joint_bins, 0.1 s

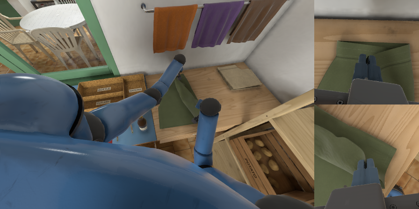R joints -22 6 133 -19 -111 23, 486 -122 960, 51 -11 -85, -21 -98 0, 3. L joints -10 48 51 -15 -77 34, 777 149 890, 41 18 -89, 39 -92 0, 5. Torso joints 628. Base. Head 22 60. Camera 93 24 1537, 46 19 -87, 37 -93 0

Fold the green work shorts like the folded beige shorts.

128 128 128 128 128 128 6 128 128 127 128 128 128 6 128 128 128 128 128 128
